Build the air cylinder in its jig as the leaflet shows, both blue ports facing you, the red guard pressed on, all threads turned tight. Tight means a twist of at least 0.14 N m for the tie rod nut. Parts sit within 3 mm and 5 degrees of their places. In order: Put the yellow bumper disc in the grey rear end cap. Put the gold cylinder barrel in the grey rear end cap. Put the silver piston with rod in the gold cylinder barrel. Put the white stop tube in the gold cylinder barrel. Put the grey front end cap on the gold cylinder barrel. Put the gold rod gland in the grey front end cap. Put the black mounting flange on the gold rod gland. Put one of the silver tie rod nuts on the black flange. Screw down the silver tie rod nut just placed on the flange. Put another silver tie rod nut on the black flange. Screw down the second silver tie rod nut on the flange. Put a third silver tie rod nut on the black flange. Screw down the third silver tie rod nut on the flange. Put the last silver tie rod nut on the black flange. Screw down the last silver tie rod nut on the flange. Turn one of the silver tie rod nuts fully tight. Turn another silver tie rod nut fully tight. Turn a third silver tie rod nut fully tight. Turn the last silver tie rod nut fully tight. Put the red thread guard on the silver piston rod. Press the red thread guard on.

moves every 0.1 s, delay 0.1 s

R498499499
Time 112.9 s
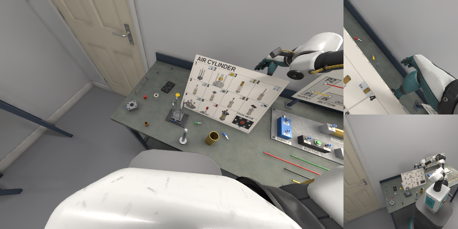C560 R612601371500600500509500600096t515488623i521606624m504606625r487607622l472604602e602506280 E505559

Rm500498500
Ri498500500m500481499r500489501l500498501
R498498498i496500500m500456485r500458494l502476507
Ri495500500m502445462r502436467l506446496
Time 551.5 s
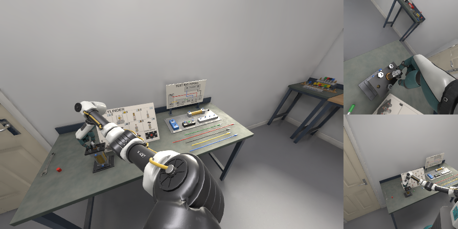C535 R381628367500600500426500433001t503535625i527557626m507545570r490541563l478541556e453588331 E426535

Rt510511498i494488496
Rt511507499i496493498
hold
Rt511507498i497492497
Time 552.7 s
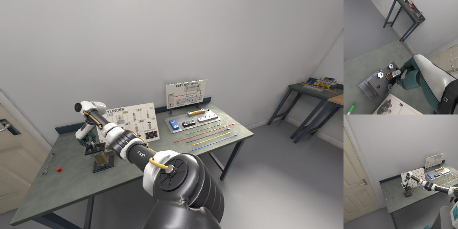C535 R381629367500600500426500433002t514534624i517557626m507545570r490541563l478541556e453588331 E426535

Rt500496500i499505500
Rt495498500i504502500
Rt490501500i509499500
Rt489505500i511495500
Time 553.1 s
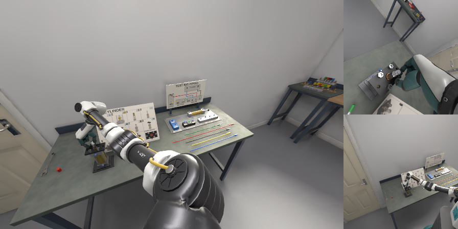C535 R381628367500600500426500433008t514531624i517562626m507545570r490541563l478541556e453588331 E426535

Rt492507500i508494500
Rt499508500i501492499
Rt506510499i496489498
Rt510512498i494488496
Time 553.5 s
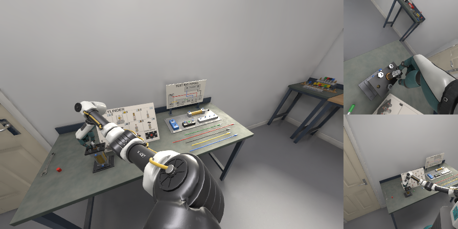C535 R381628367500600500426500433000t504538625i527554626m507545570r490541563l478541556e453588331 E426535

Rt511507499i496492497
Ri496493497
Rt511507498
Rt510508497i496492496
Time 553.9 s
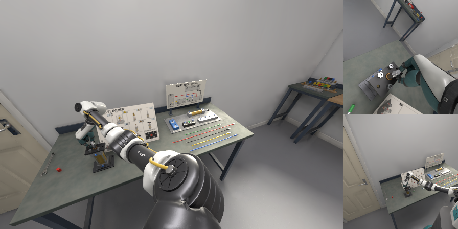C535 R380628367500600500426500433000t507538625i524554626m507545570r490541563l478541556e453588331 E426535

Rt510510497
Rt510511496i496490495
hold
Rt509513496
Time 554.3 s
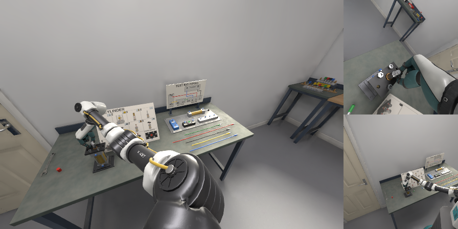C535 R381629367500600500426500433001t511535625i519557626m507545570r490541563l478541556e453588331 E426535

Rt508513495i500488496
Rt503499499i498501500
Rt502496499i498504500
Rt501496500i499505500
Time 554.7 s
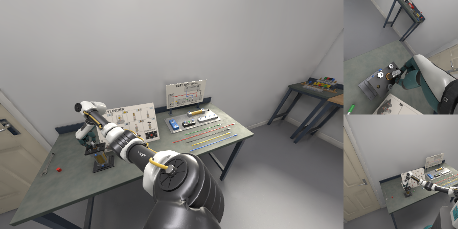C535 R381629367500600500426500433002t515534625i516558626m507545570r490541563l478541556e453588331 E426535

Rt498497500i503503500
Rt492500500i507500500
Rt489504500i511496500
Rt489506500i510494500
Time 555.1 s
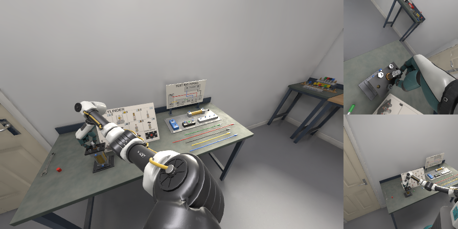C535 R381628367500600500426500433007t511531624i520561626m507545570r490541563l478541556e453588331 E426535

Rt496507500i504493499
Rt504510499i498491498
Rt509512498i494488496
Rt511508499i495491498
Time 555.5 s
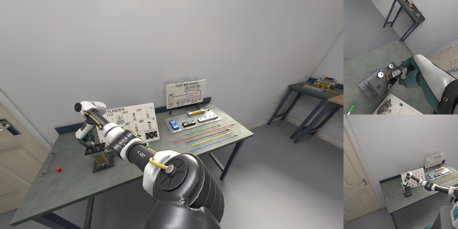C535 R381628367500600500426500433000t505538624i527554625m507545570r490541563l478541556e453588331 E426535

Ri496493498
Rt510507498
Rt510508498i496492496
Rt510509497
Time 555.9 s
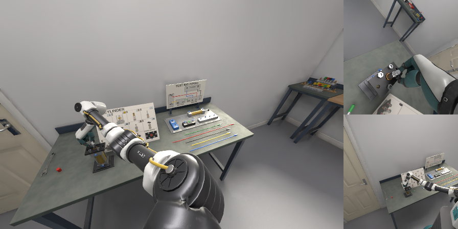C535 R380628367500600500426500433000t508538625i524554626m507545570r490541563l478541556e453588331 E426535

Rt510510496i496491495
Rt510512496
Ri498489496
Ri499488496
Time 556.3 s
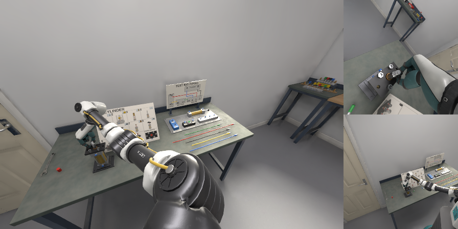C535 R381629367500600500426500433001t512535625i519557626m507545570r490541563l478541556e453588331 E426535

Rt504500500i498501500
Rt503498500i498503500
Rt502496500i499504500
Rt500497499i501503499
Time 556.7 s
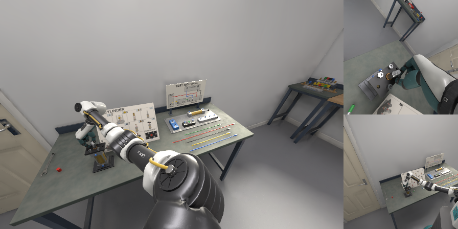C535 R380628367500600500426500433004t515533625i516559626m507545570r490541563l478541556e453588331 E426535

Rt494498500i505501500
Rt490502500i510498500
Rt488505500i510495500
Rt493507500i507494500
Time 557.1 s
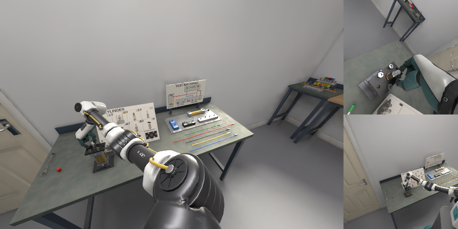C535 R381628367500600500426500433006t508532625i523560626m507545570r490541563l478541556e453588331 E426535

Rt501509499i500492499
Rt508511498i495489497
Rt511512498i494488496
Rt511506499i496493498
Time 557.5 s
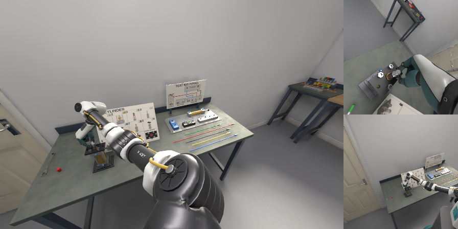C535 R381629367500600500426500433000t506539624i525553625m507545570r490541563l478541556e453588331 E426535

R501498498t511506499
Rt510507498i496492497
Rt510509497i496491496
hold
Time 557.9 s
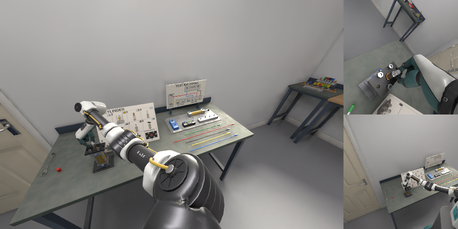C535 R380628367500600500426500433000t509537625i522555626m507545570r490541563l478541556e453588331 E426535

Rt510511496i497490495
Rt509512495
Rt509513495
Ri500488496
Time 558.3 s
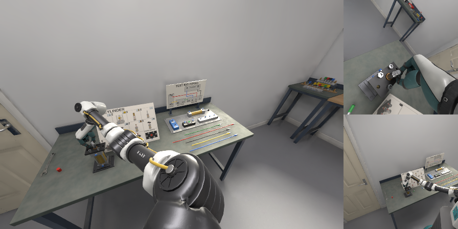C535 R380629367500600500426500433001t512535625i518557626m507545570r490541563l478541556e453588331 E426535

Rt503499500i498502500
Rt502496500i498505500
Rt501496500
Rt496497500i503503500
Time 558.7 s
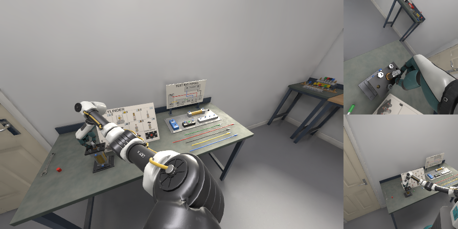C535 R381629367500600500426500433004t515533624i516560626m507545570r490541563l478541556e453588331 E426535

Rt491501500i508499500
Rt489504500i511496500
Rt490506500i509494500
Rt498508499i503493499
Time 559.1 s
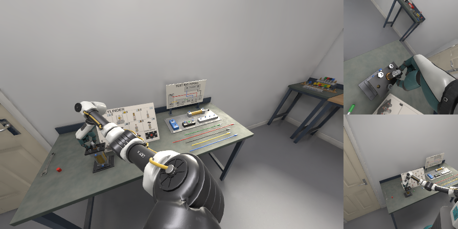C535 R381629367500600500426500433004t506533625i525559626m507545570r490541563l478541556e453588331 E426535

Rt505510499i497490498
Rt510512498i494488496
Rt511507500i495492498
Rt510506499
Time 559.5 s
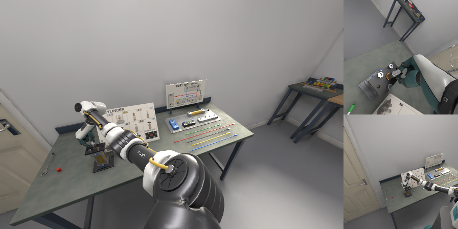C535 R380629367500600500426500433000t506539624i525553625m507545570r490541563l478541556e453588331 E426535

Rt511507498
Ri497491496
Rt510510497i496491496
Rt510511496i496490495
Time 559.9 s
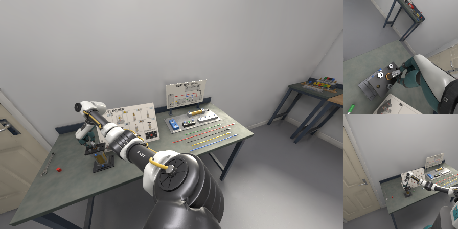C535 R380628367500600500426500433000t509537625i523554626m507545570r490541563l478541556e453587331 E426535

hold
Rt509513495i498489495
Ri499488496
Rt504500500i497501500
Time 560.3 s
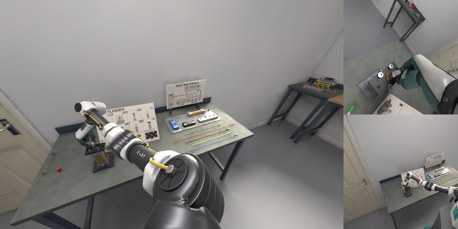C535 R380629367500600500426500433001t513535625i518557626m507545570r490541563l478541556e453588331 E426535

Rt503497500i499503500
Rt502496500i499505500
Rt499497500i502503500
Rt493499500i506501500
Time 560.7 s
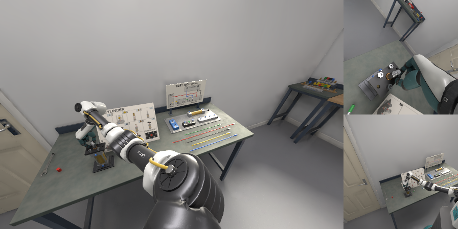C535 R381629367500600500426500433005t516532625i516560626m507545570r490541563l478541556e453588331 E426535

Rt489503500i510497500
Rt489506500i510495500
Rt494507499i505494499
Rt502509499i499491498
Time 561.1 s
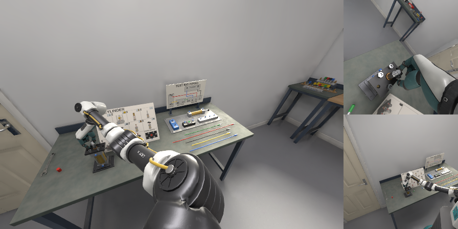C535 R381629367500600500426500433002t504534625i527558626m507545570r490541563l478541556e453588331 E426535

Rt509511498i495488497
Rt510511498i494488497
Rt511506499i496493498
Rt511506499
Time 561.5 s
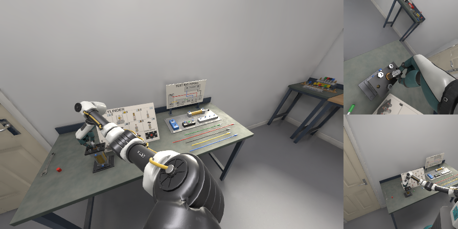C535 R380628367500600500426500433000t506539624i524553626m507545570r490541563l478541556e453588331 E426535

Rt510508498i497492496
Rt510509497
Rt510510496i496490495
Rt510511496
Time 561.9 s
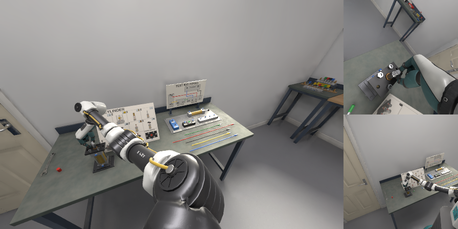C535 R380629367500600500426500433000t509537625i522555626m507545570r490541563l478541556e453588331 E426535

Ri497489496
Rt509513496
hold
Rt502499500i499502500
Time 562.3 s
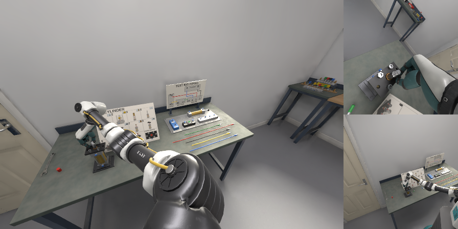C535 R380629367500600500426500433002t514535625i516557626m507545570r490541563l478541556e453588331 E426535

Rt501496500i500505500
Rt499496500
Rt495498500i504502500
Rt491501500i509499500
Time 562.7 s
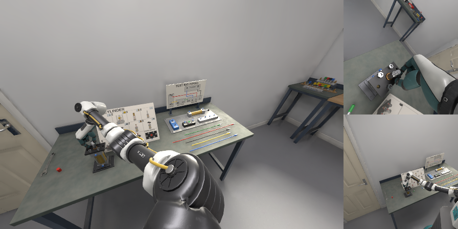C535 R381629367500600500426500433007t516532625i516561626m507545570r490541563l478541556e453588331 E426535

Rt489505500i511495500
Rt492507499i508494499
Rt499508499i502492499
Rt506510498i496490497
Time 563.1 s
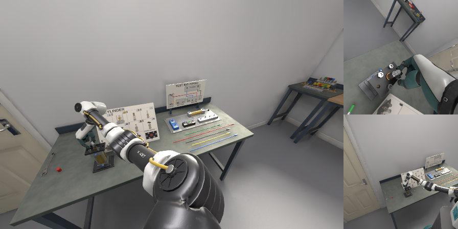C535 R381629367500600500426500433002t504535625i527558626m507545570r490541563l478541556e453588331 E426535

Rt510511498i494488496
Rt511507499i496492497
Ri496493498
Ri496492497
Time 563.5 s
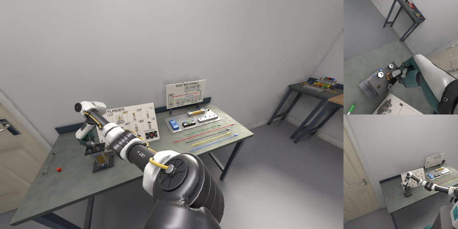C535 R380629367500600500426500433000t507539624i524553626m507545570r490541563l478541556e453588331 E426535

Rt510508498
Rt510509497i496490496
Rt511511496
hold
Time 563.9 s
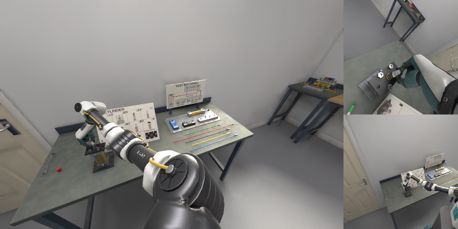C535 R380629367500600500426500433000t509536625i520556626m507545570r490541563l478541556e453588331 E426535

Rt509513495i498489495
hold
Rt504500500i498501500
Rt502497500i499504500
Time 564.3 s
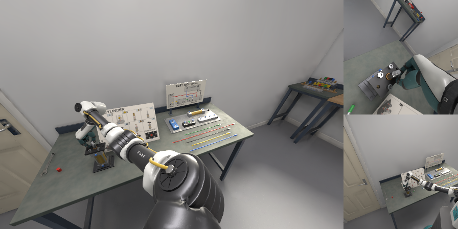C535 R380629367500600500426500433002t514534625i516557626m507545570r490541563l478541556e453588331 E426535

R502498498t501496500i500505500
Rt498497500i503503500
Rt492500500i507500500
Rt489504500i511496500
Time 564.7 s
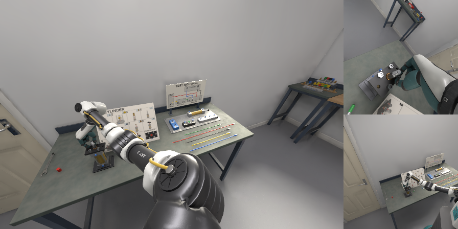C535 R381629367500600500426500433007t515531625i516562626m507545570r490541563l478541556e453588331 E426535

Rt489506500i509494500
Rt496507499i504493499
Rt504509499i498491498
Rt510512498i495488497
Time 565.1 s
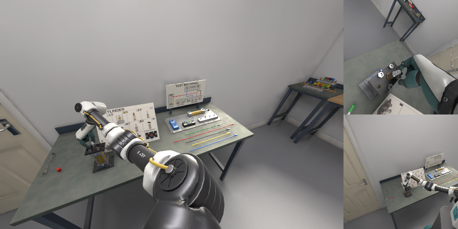C535 R381629367500600500426500433000t503536625i527556626m507545570r490541563l478541556e453588331 E426535

Rt511507499i495491497
R501498498
Rt510507499i496493497
Rt510508498
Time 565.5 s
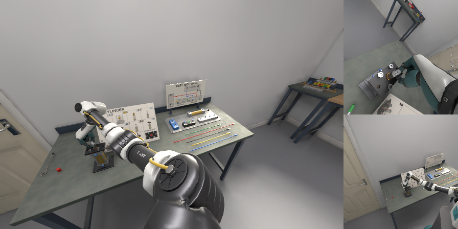C535 R381629367500600500426500433000t507538625i524553626m507545570r490541563l478541556e453588331 E426535

Rt510509497i496492496
Rt510510496i496491496
Rt510511496
Ri498489496
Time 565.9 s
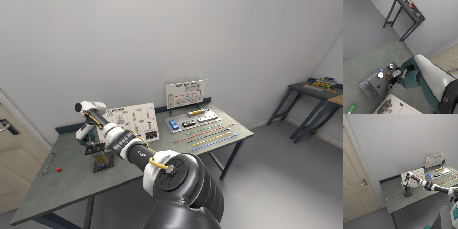C535 R381629367500600500426500433000t510536625i520556626m507545570r490541563l478541556e453588331 E426535

Rt509513496
Rt504500500i497501500
Rt503498500i498503500
Rt502496499i499505499
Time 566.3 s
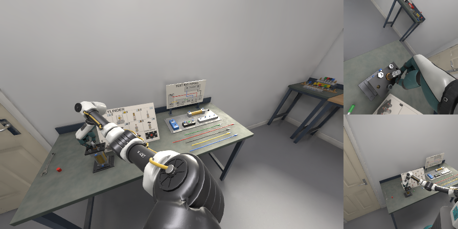C535 R381629367500600500426500433002t514534625i517558626m507545570r490541563l478541556e453588331 E426535

Rt499497499i501503499
Rt494498500i505501500
Rt489502500i509498500
Rt489505500i511495500
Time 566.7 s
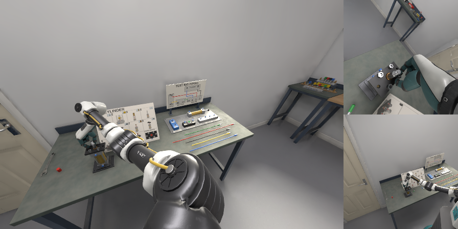C535 R381629367500600500426500433008t514531624i517562626m507545570r490541563l478541556e453588331 E426535

Rt493507500i507494500
Rt501509499i501492499
Rt508511499i495489498
Rt511512498i494487496
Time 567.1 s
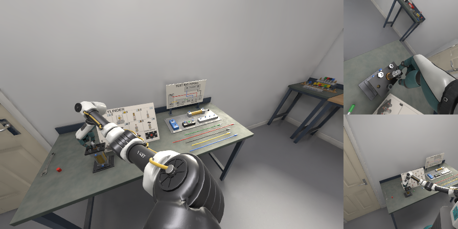C535 R381629367500600500426500433000t504537624i528555626m507545570r490541563l478541556e453588331 E426535

Rt510507499i495492497
Rt510506499i496493497
Rt511507498
Ri496492496
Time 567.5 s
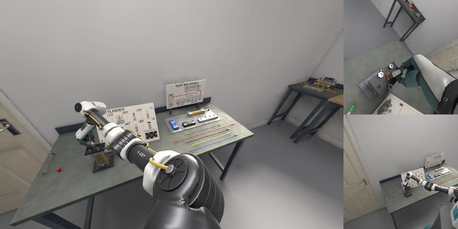C535 R381629367500600500426500433000t508538625i523554626m507545570r490541563l478541556e453588331 E426535

Rt510510497i496491496
Rt510511496
Ri498489496
Rt509513495
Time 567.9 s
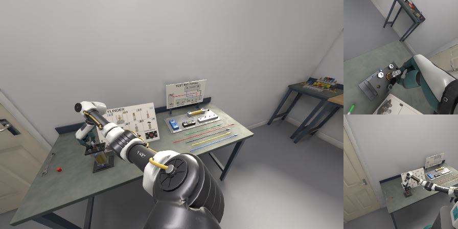C535 R381629367500600500426500433001t511535625i519557626m507545570r490541563l478541556e453588331 E426535

hold
Rt503499500i498502500
Rt502496500i498505500
Rt501496500
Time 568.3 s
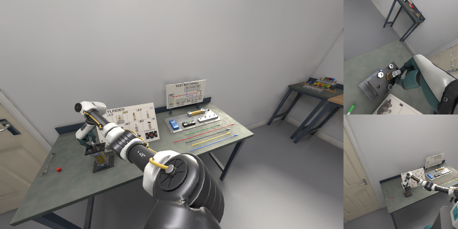C535 R381629367500600500426500433002t515534625i517558626m507545570r490541563l478541556e453588331 E426535

Rt496497500i503502500
Rt491501500i508499500
Rt488504500i511496500
Rt490506499i509495499
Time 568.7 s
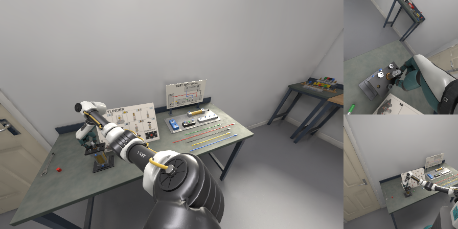C535 R381629367500600500426500433007t510531625i521561626m507545570r490541563l478541556e453588331 E426535

Rt498508499i503493499
Rt506510499i497490498
Rt510512499i494488497
Rt511507499i495492497
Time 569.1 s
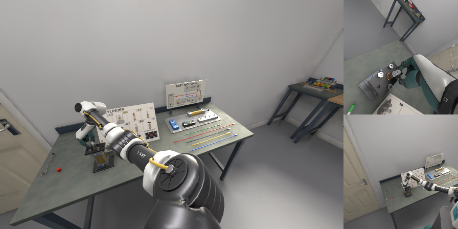C535 R381629367500600500426500433000t505538624i526554626m507545570r490541563l478541556e453588331 E426535

hold
Rt511507498
Ri497492497
Rt510510497i496491496
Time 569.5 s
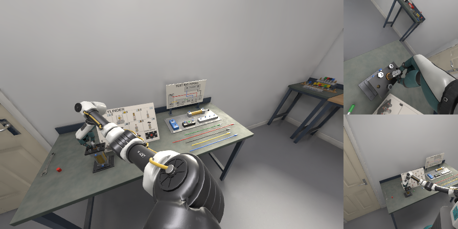C535 R380629367500600500426500433000t508537625i523554626m507545570r490541563l478541556e453588331 E426535

Rt510511496
Ri497489496
Rt509512496i498488496
Rt508513496
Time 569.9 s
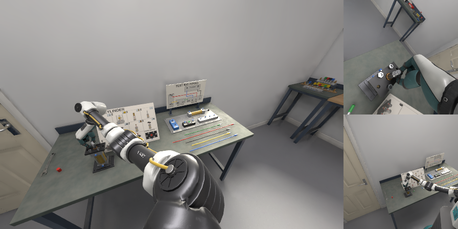C535 R381629367500600500426500433001t511535625i519557626m507545570r490541563l478541556e453588331 E426535

Rt504500500i498501500
Rt502497499i499503499
Rt501496499i499505499
Rt499497499i502503499
